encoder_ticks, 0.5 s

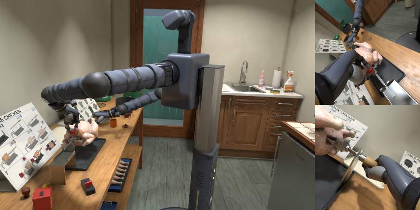R joints 50 13 -84 72 -23 -19 89, 606 129 75, 36 45 -82, 68 47 56, 0, tips 42 76 90, 19 38 69, 5 36 68, -10 34 62, -21 32 59. L joints 88 80 -103 91 127 -66 -84, 444 409 186, 0 0 -100, -15 99 0, 4, tips 3 -32 122, 17 -57 123, 6 -43 75, -10 -40 66, -21 -39 59. Torso joints 821. Base. Camera -394 1115 613, 45 -85 -27, -88 -48 4
2613,2191,1096,2869,1791,1833,3062,0,42,76,90,19,38,69,5,36,68,-10,34,62,-21,32,59,3045,2962,878,3081,3497,1294,1092,4,3,-32,122,17,-57,123,6,-43,75,-10,-40,66,-21,-39,59,821,0,0,2048

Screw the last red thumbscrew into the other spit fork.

2583,2193,1137,2872,1747,1859,3073,0,40,85,80,20,38,61,4,40,65,-10,37,61,-19,35,56,3094,3114,938,3219,3432,1307,1310,11,14,-28,125,15,-65,125,6,-43,74,-10,-41,66,-21,-39,59,822,0,0,2048
